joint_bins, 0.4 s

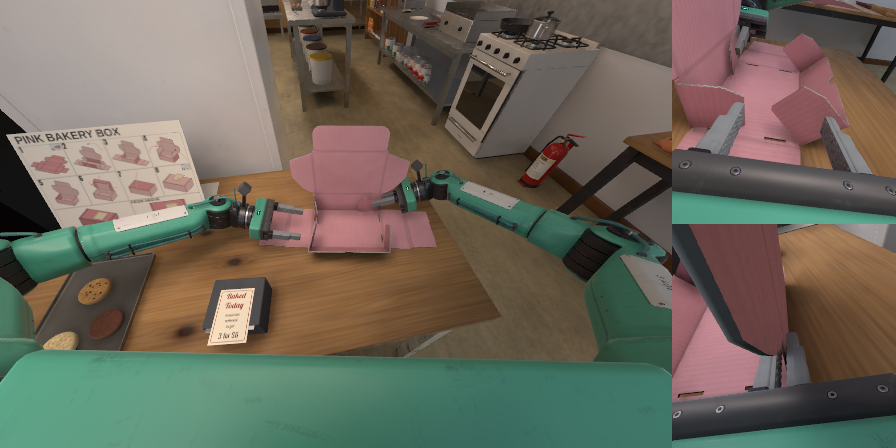R joints 63 42 -81 76 -32 55 -94, 649 -116 44, -3 94 -33, 100 3 0, 7. L joints 62 58 -88 105 -23 36 -99, 527 118 76, 4 -97 -25, -100 -4 -1, 80. Torso joints 589. Base. Camera 131 2 574, 62 1 -78, 2 -100 0

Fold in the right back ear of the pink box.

128 128 128 127 128 128 128 15 109 122 140 143 139 113 113 221 128 128 128 128
